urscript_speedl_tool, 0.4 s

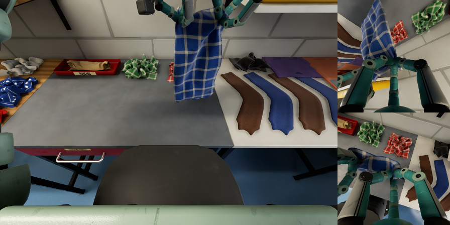R 135 97 380, -17 81 56, 95 29 -12, 3, tips 0 -10 143, 8 3 142, -8 5 143. L 31 98 381, 17 81 56, -98 10 16, 2, tips 0 10 144, 8 -2 142, -7 -3 142. Base. Head 0 52. Camera 1207, 0 79 62, 100 0 0

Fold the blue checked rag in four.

speedl(in_tool([0.054, -0.034, 0.063, 0.00, 0.00, 0.00]), a=5) # right
rq_move(227) # right
set_thumb([0.000, 0.000, 0.000]) # right
set_index([0.000, 0.000, 0.000]) # right
set_middle([0.000, 0.000, 0.000]) # right
speedl(in_tool([-0.058, 0.040, 0.053, 0.00, 0.00, 0.00]), a=5) # left
rq_move(223) # left
set_thumb([0.000, 0.000, 0.000]) # left
set_index([0.000, 0.000, 0.000]) # left
set_middle([0.000, 0.000, 0.000]) # left
set_base([0.000, 0.000, 0.000])
set_head([0.00, 0.00])
